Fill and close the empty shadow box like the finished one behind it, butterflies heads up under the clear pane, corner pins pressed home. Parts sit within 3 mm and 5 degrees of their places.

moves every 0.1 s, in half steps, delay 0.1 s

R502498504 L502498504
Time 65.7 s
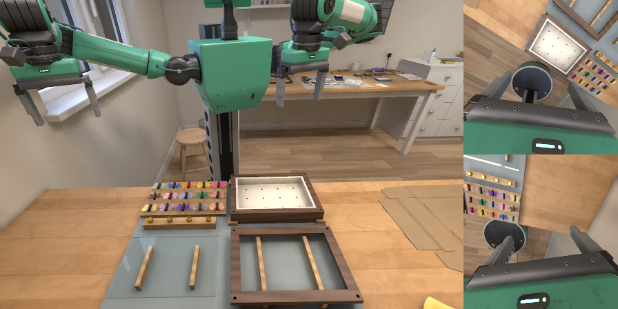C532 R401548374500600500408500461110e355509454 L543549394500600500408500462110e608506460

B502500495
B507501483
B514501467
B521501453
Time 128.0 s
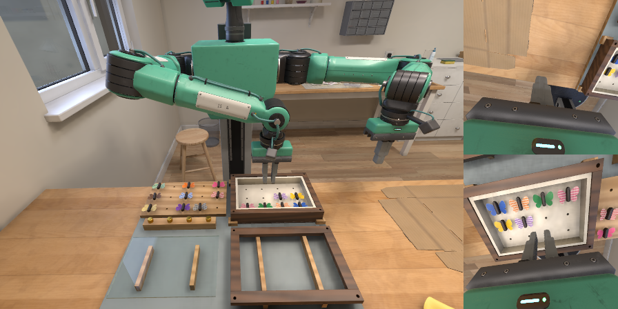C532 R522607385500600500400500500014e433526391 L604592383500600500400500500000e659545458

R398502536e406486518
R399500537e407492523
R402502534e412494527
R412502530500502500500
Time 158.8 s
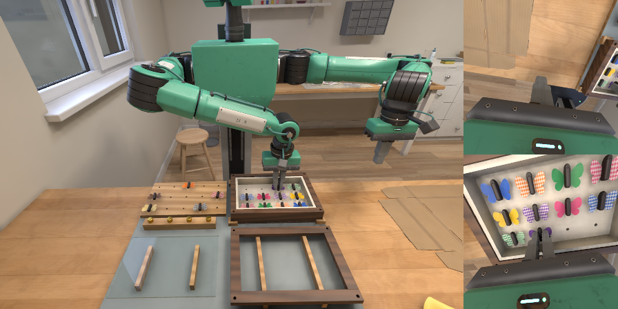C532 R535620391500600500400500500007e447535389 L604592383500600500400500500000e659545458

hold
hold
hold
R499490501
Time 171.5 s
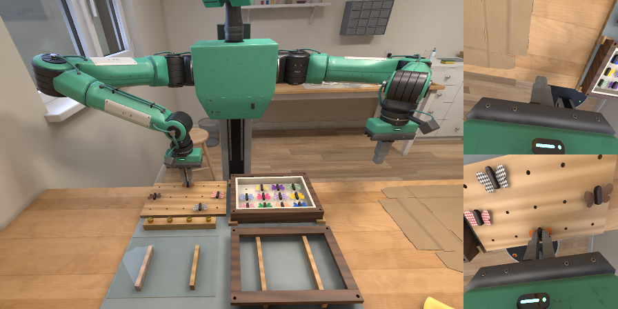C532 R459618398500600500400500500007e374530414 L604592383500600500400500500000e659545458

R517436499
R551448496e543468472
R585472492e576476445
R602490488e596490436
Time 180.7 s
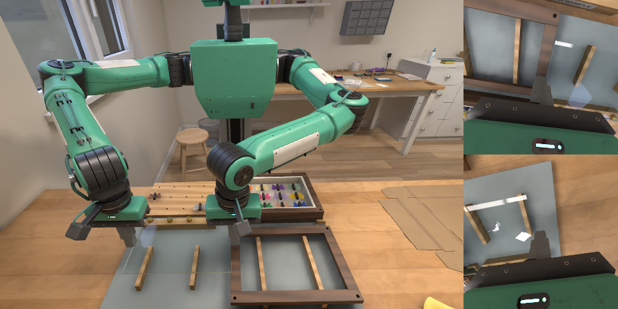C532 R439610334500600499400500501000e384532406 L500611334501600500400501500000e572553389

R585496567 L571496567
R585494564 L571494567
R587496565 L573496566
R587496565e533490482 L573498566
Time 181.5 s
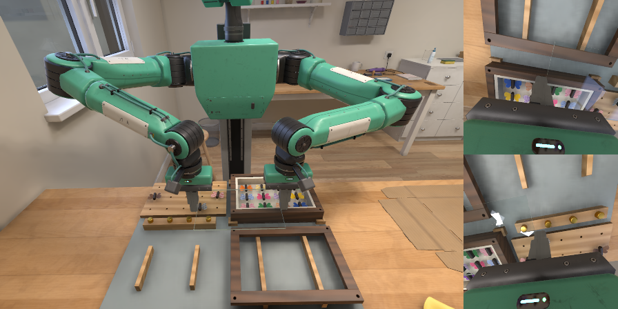C532 R472610361499600499400499500000e392528402 L534611360501600500400501501000e614555402

R584496565e552494477 L573498566
R583496564e553494479 L571496564
R578498563503500497500 L567498563
R572500557 L560500556
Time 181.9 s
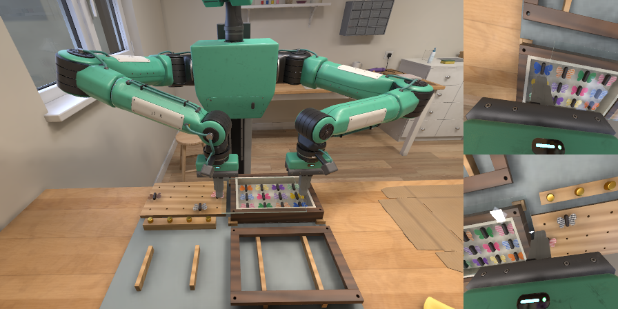C532 R489610374499600499400499500000e403526397 L551611374501600500400501500000e631554414

R551508540 L539508540
R529516522 L518516522
R513512510 L502512510
hold
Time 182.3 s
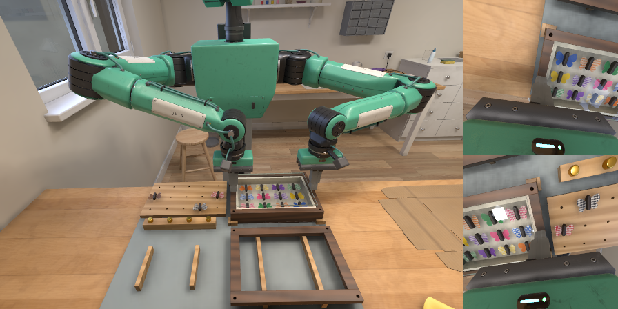C532 R498613381499600500400499501000e411527394 L559614381501600501400501500000e640555424

hold
hold
R503496506494500497500 L490498505496500502500
R500496503489500498500 L487500505490502502500
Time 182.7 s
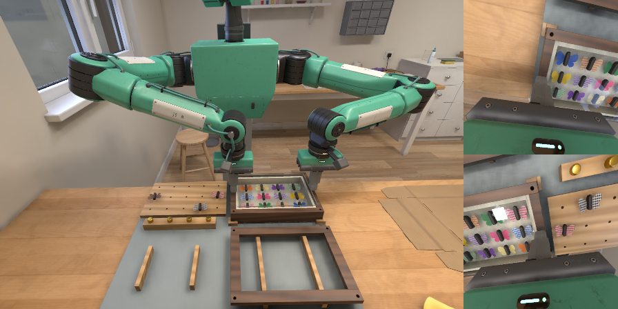C532 R498613381499600500400499501000e412527394 L559614381501600500400501500000e640555424

R500498503487500496500 L489502503487502502500
R503498503490500496500 L492502503490500502500
R506498503494498497500 L493502504494500503500
R507500504 L495500506
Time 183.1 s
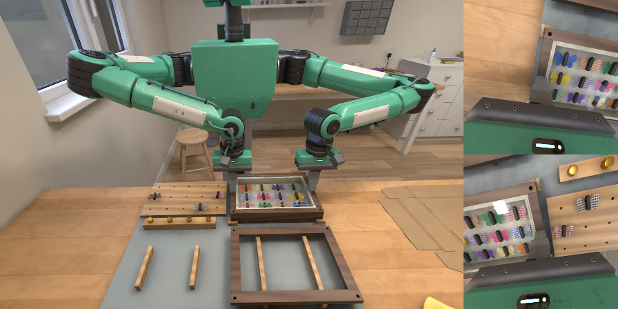C532 R497613381500600493400500501000e411526394 L559615381502600493400502501000e641555425

R506502505
R504502504 L493498504
hold
R506500503
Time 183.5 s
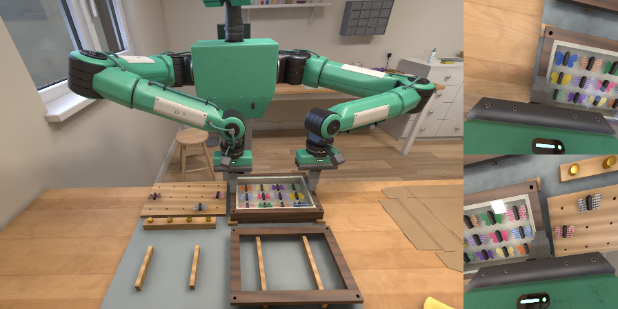C532 R497614381499600492400500500000e411526394 L559615381501600492400501501000e642555426

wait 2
R503498503 L494498503
R500498503 L497498503
R497498503e496496502 L500498503
R492496503 L504496504
hold
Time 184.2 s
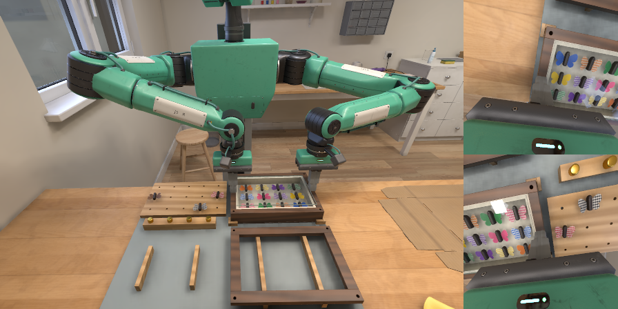C532 R497614381500600492400500500000e411526394 L559615381500600492400500501000e642555426

R496498502 L501496501
hold
hold
hold
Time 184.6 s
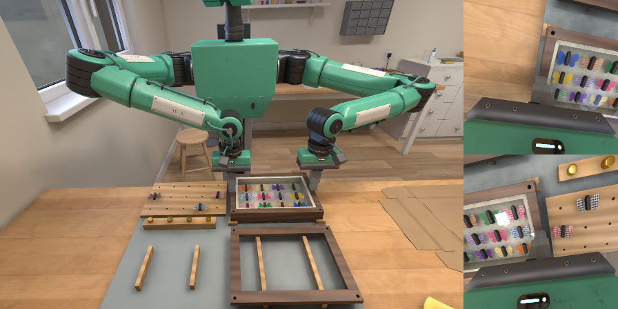C532 R496614381501600492400501500000e410526395 L560615381500600492400500501000e643555427

hold
R496498502 L497498503
L494498503
R496498502
hold
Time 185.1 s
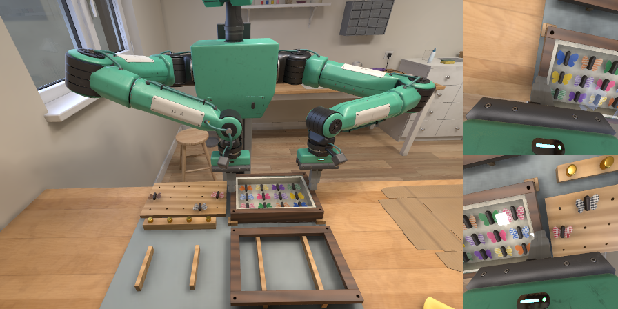C532 R496614381501600492400501500000e410526395 L559615381500600492400500501000e643555427

hold
hold
R499484501 L499484501
R500472497500502500536 L498470496500500500536
R499474475 L496474475
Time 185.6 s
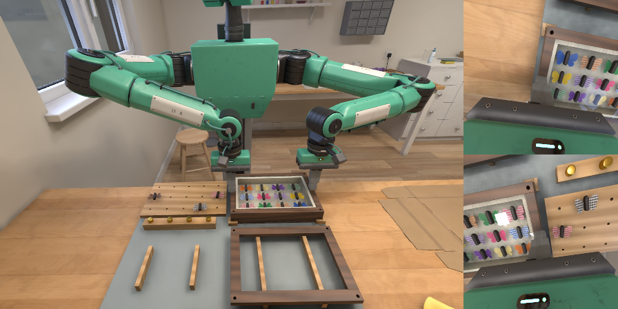C532 R496613381501600492400501500000e409525395 L559615381500600493400500501000e642555427

R500488448503500500500 L497486448503500500500
R500498421 L495496421504500498500
R501504408503500500500e524520489 L496502405504500498500
R503506404503500500500e531522488 L496504403503500500500
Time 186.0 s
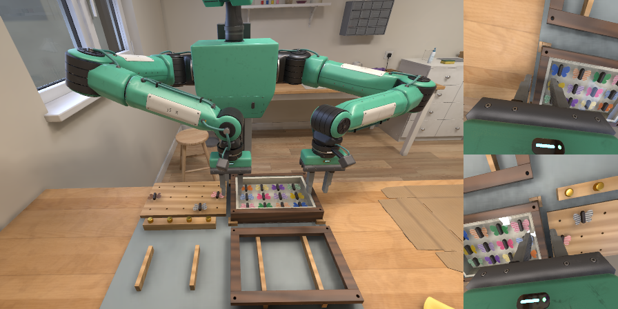C532 R496609370500600493400500501036e410526395 L559610370500600494400500501036e638554422

R503504404503500500500e538524486 L497504404503500500500
R501504402503500500500e541530486 L496504403503500500500
R501504402503500500500e549530486 L496504403503500500500
R502506411503500500500 L496504408503500500500
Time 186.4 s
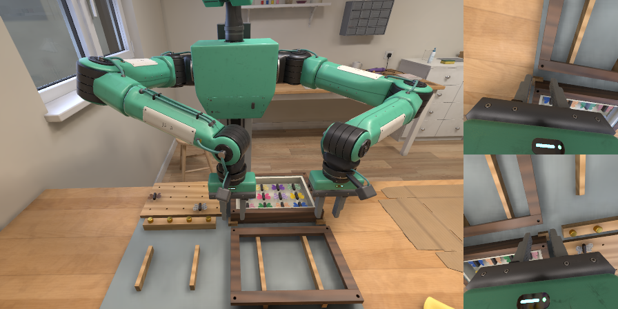C532 R497611348500600497400500501036e418531392 L558612349500600498400500501036e628554412

R502504419503500500500 L496502417503500500500
R501502441 L497500439
R500500462500500500500 L497500462
R501498484 L499498483499500499500
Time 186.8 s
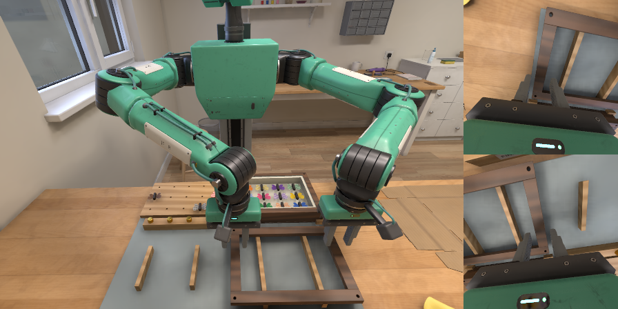C532 R498612330500600500400500501036e428537390 L558613331500600501400500501036e616555403

L498498496
hold
hold
R497508503 L499506504
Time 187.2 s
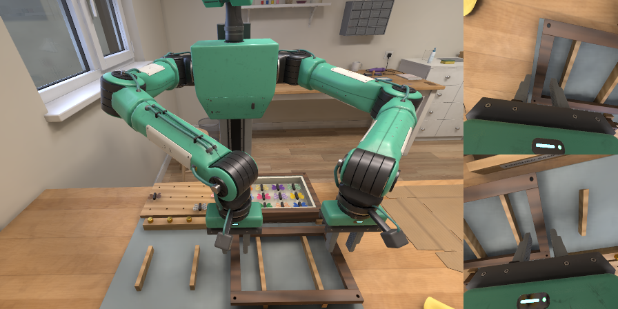C532 R498612328500600500400500501036e430538389 L558613328500600501400500501036e614555402

R499516504 L500516506
R499524504 L500522506
R497526503e508512500 L499524504
R497520503e510512498 L497520503
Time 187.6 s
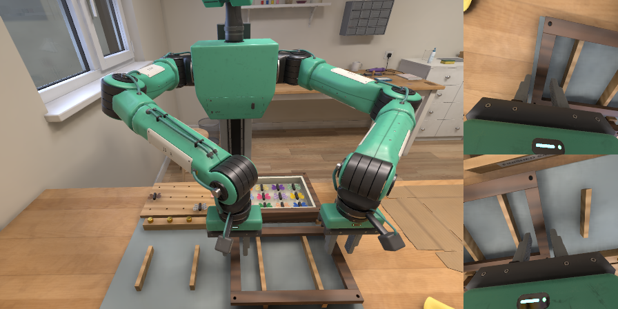C532 R498614328500600500400500501036e430540389 L558616328500600501400500501036e614556402

R499510501 L499512501
hold
hold
R500498503500500500464 L497496503500498500464
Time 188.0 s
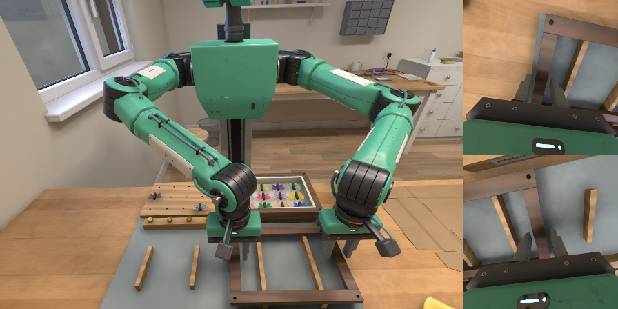C532 R498619328500600500400500501036e430541389 L558620329500600501400500501036e614558402

hold
L499498501
hold
hold
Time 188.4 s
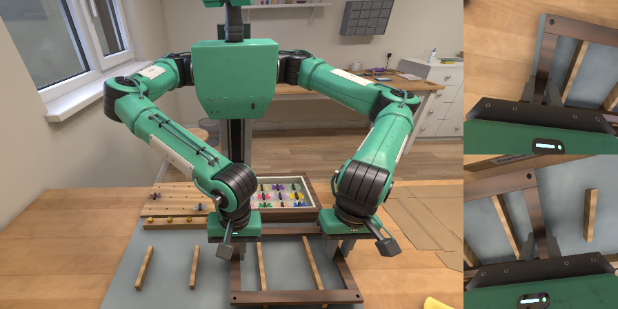C532 R498619328500600500400500501021e431541389 L558620329500600501400500500021e614558402

hold
R497484503 L499486501
R499470504 L499470504
R499452513 L499452513
R498446528 L498446528
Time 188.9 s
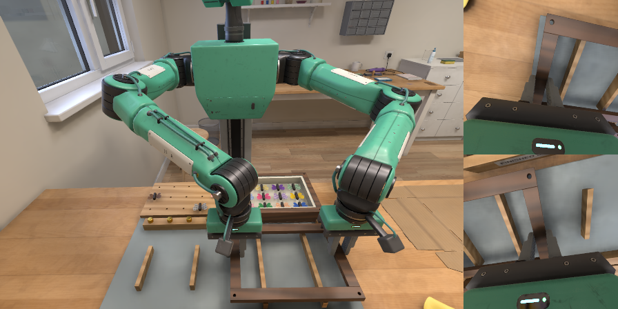C532 R498615329500600500400500501021e430539389 L558616329500600501400500500021e615556402

R497462555e469468507 L497462555
R497482579e459472508 L498484581
R497494593e459480508 L499496595
R499498598e461486510 L499500598500502500500
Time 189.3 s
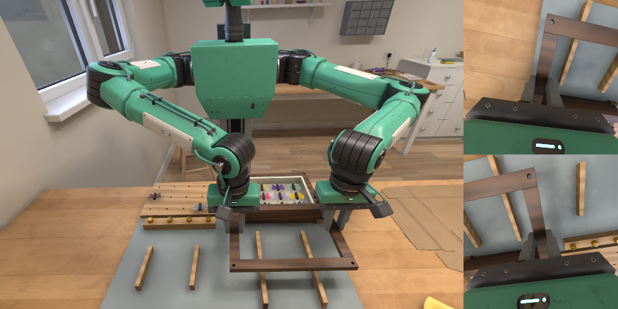C532 R498608342500600499400500501021e423532391 L558610342500600501400500500021e622553407

R499500598e466486510 L500502599
R499500598501498499500e469486509 L500500599
R497500599e473490508 L499500600
R497500599e480494506 L499502600
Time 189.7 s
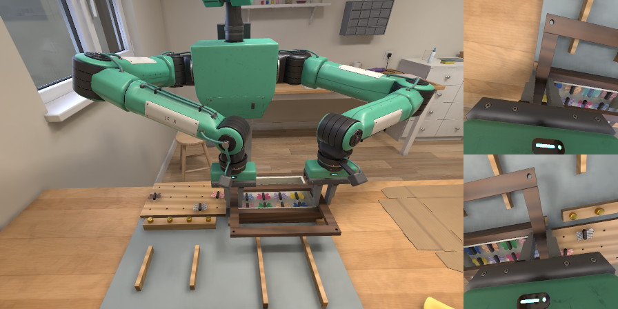C532 R498609363500600499400500501021e415527393 L558610363500600500400500500021e633554416

R497500593e483492506 L499502595
R498504584e490492505 L498506584
R498512558 L500514558
R498518531 L499520530
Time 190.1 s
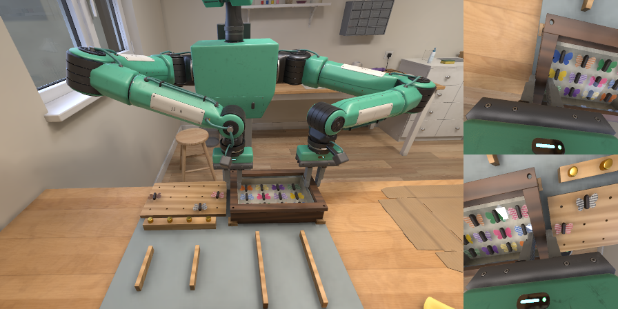C532 R498610382500600499400500501021e411525395 L558611382500600500400500500021e640554424

R498514511 L500514511
hold
R499498501
hold
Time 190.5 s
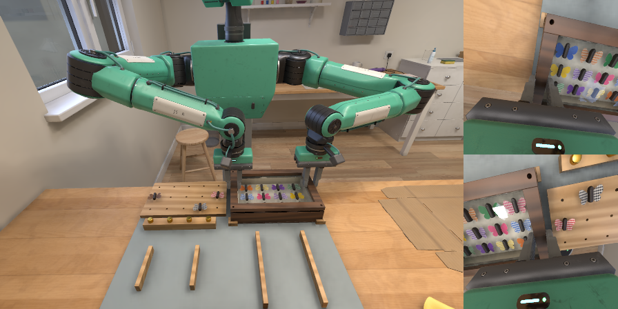C532 R498612384500600500400500501021e411526394 L558613384500600501400500501021e641556425

L499500501
R497502500 L499502501
R499504501 L500506500
R499506501 L500506500
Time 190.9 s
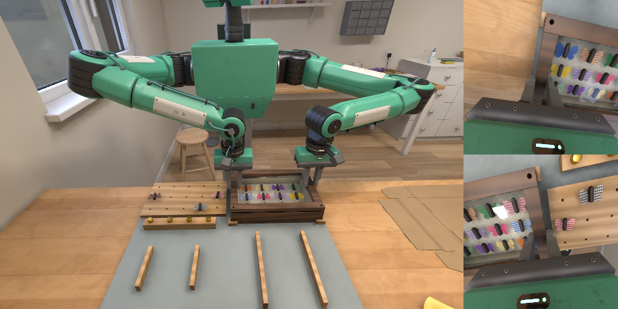C532 R498613384500600500400500500021e411526394 L558614384500600501400500500021e641556425

R499506501 L499506501
L499506501
hold
hold
R499502501500500500510 L499506501499500501510
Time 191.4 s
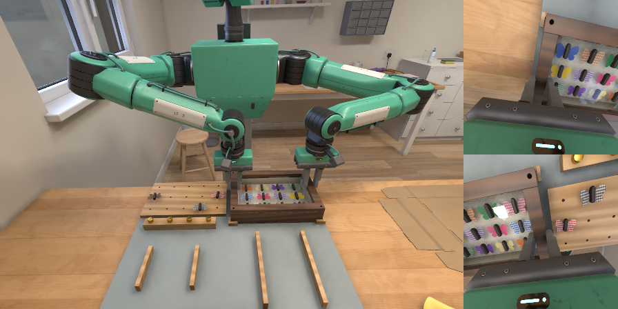C532 R498614384501600500400501501021e411527394 L558614384500600501400500501021e641556425

R499502501500500500509 L499506501499500501509
hold
L499498501499500499500
R497488503 L497484503e497488494
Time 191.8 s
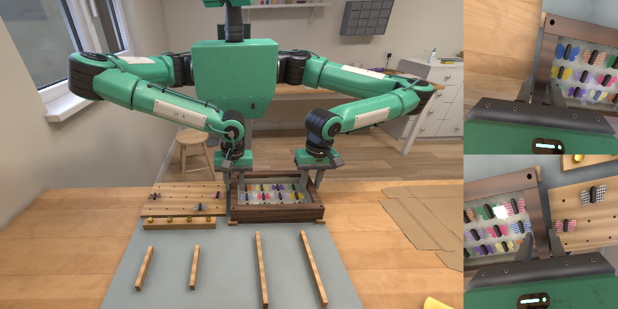C532 R498614384501600500400501501031e411527394 L558615384500600500400500501030e641557426

R497466503 L497466503
R493458496 L506456503
R488466486 L517460502
R476480467500500500496 L537464502500500500530
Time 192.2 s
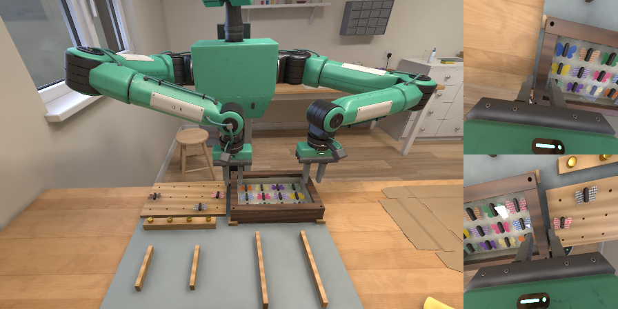C532 R497608383501600500400501501030e410524395 L559609384500600500400500501030e642553426

R462494445 L562470501
R451502432e469506509 L581470499
R445504424 L592468499
R448504427 L595468501
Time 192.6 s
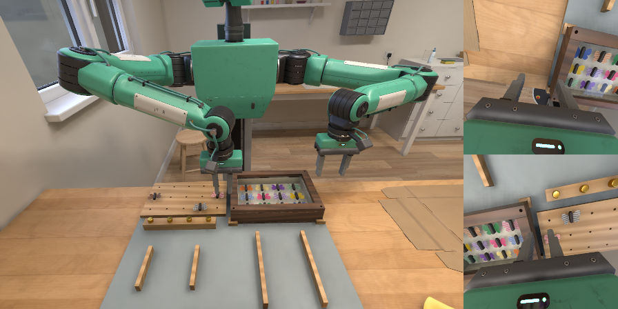C532 R489607371501600500400501500026e405524397 L574602384500600500400500501060e649550435

R453510436 L595468501
R463514452 L589468499
R478518474 L578472499501500499500
R490516490 L561478500
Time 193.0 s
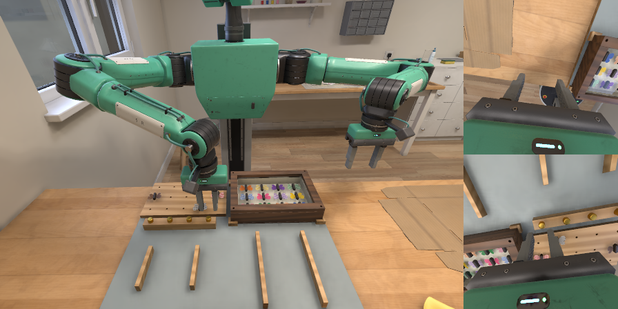C532 R480610358501600500400501501026e400528398 L594596383500600500400500501060e657547450

R496508499 L542484502
L526488502
R499498501
hold
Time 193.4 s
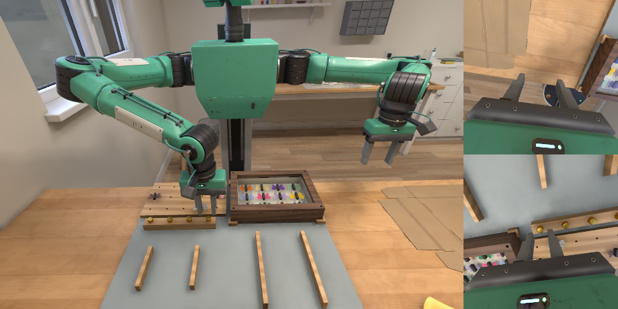C532 R479611357501600500400501501026e400530398 L603593383500600501400500501060e659546457

hold
hold
R500508503
R500518503
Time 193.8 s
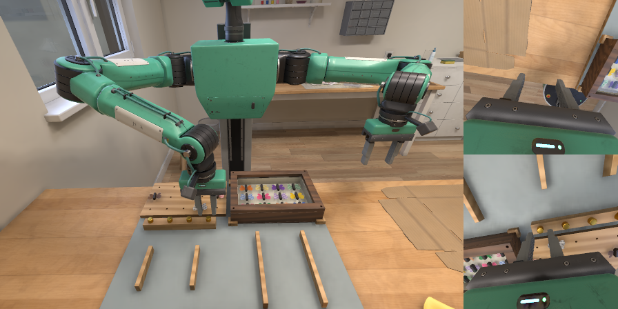C532 R479612357501600500400501501026e400530398 L603593383500600501400500501060e659546457

R499524501
R499526501e507512496
R499520501e506506497 L499498501
R499512501
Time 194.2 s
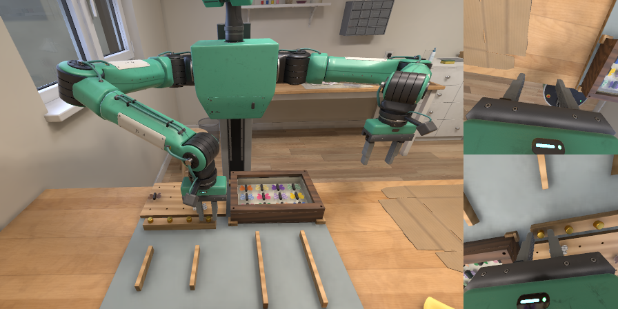C532 R480617357501600500400501501026e401532397 L603593383500600501400500501060e659546457

hold
hold
R497498503499500499474
hold
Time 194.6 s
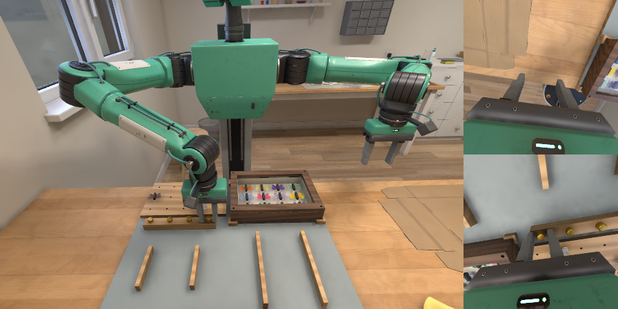C532 R480618357501600500400501501026e401533397 L603593383500600501400500501060e659546457

hold
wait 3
R499490501
R499480501
R499468501
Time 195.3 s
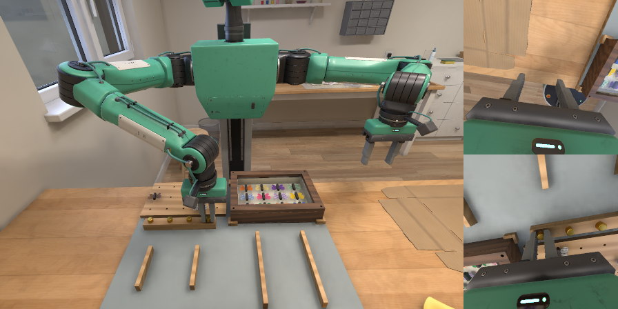C532 R480618357501600500400501501013e401532397 L603593383500600501400500501060e659546457

R500456503
R509440503
R524432504e521464498
R560452504
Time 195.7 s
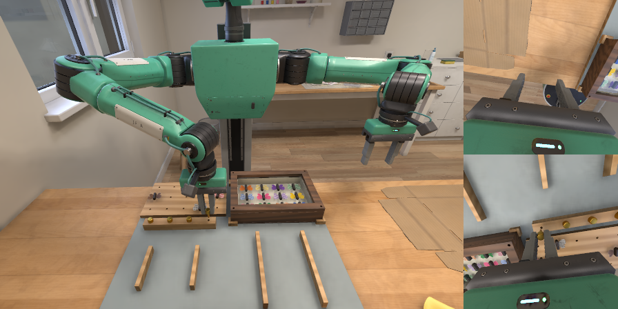C532 R480608357501600499400501501013e400528398 L603593383500600501400500501060e659546457

R594482506
R609498507
R609500507e601506474
R609500507e607504480
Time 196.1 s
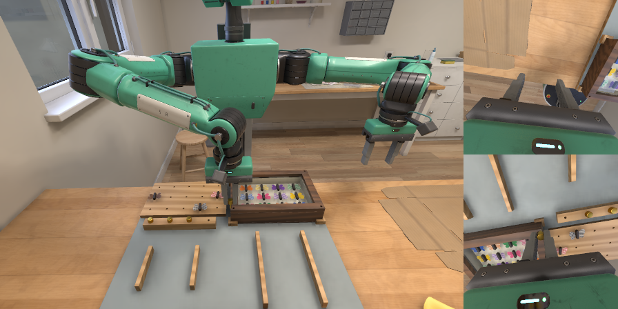C532 R499603358501600500400501501013e415526393 L603593383500600501400500501060e659546457

R609500507e604510486
R608502508e606520490
R608500508e607516497
R609500507500500500500
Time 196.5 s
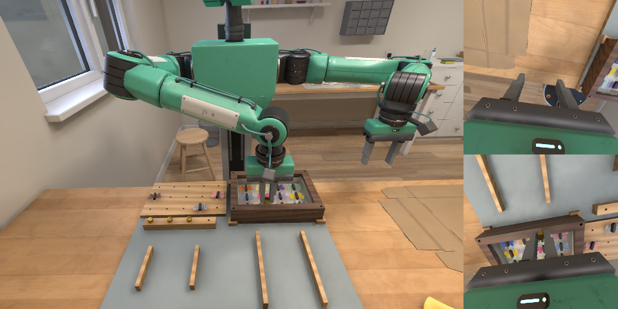C532 R523603359500600500400500501013e437527390 L603593383500600501400500501060e659546456

R608500505
R602502508
R594500508e600518522
R571498506
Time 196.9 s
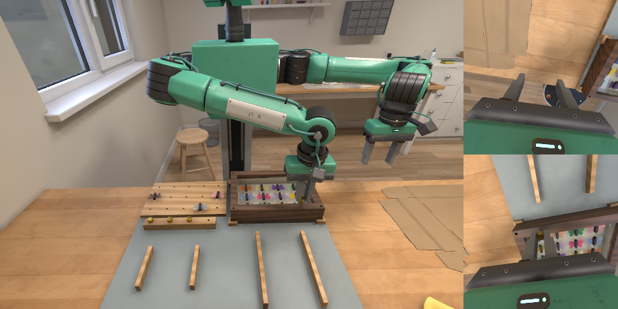C532 R547604359500600501400500501013e461532392 L603593383500600501400500501060e659546456

R547498503
R521498501499500499500
hold
hold
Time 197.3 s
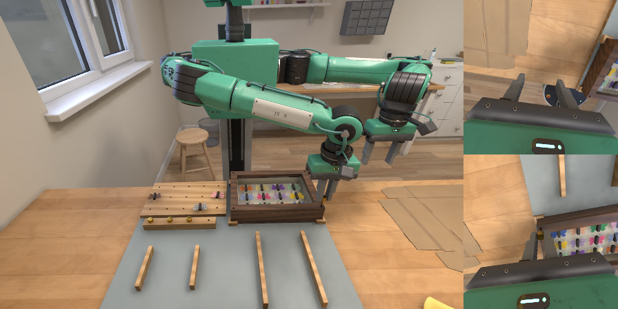C532 R559604360500600500400500501013e473534395 L603593383500600501400500501060e659546456

hold
R499500504
R499504504
R497512503
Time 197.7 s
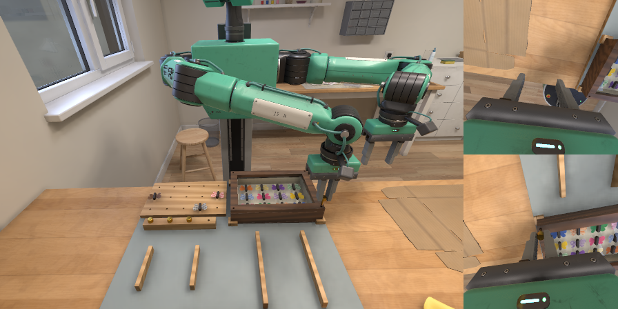C532 R559604360500600500400500501013e473534395 L603593383500600501400500501060e659546456

R497516503
R499520501
R499520501
R499522501
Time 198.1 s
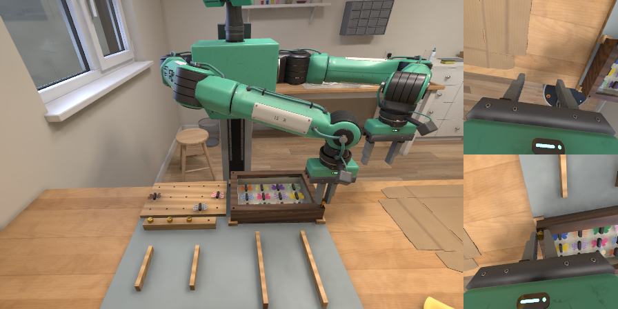C532 R559607360500600500400500500013e474536395 L603593383500600501400500501060e659546456

R499522501
R499524501
R499526501
R499524501
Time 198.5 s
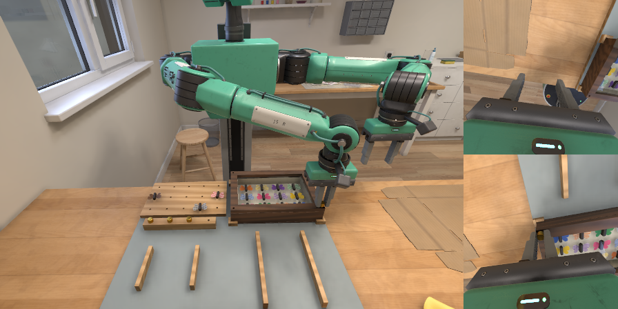C532 R559610360500600500400500501014e474538395 L603593383500600501400500501060e659546456

hold
hold
hold
R497506503
R497498503500500500513
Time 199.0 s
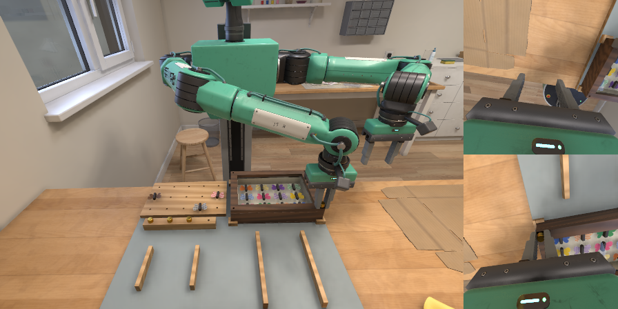C532 R559611360500600500400500501013e474539395 L603593383500600501400500501060e659546456

hold
R497498503
hold
R497494503
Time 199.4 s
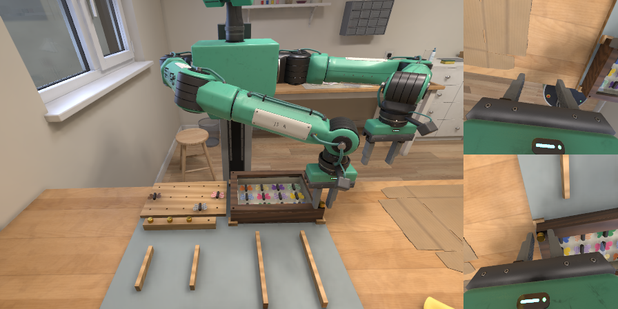C532 R559611360500600500400500501026e474538395 L603593383500600501400500501060e659546456

R499474501
R499456501e504474504
R497464503
R497482503
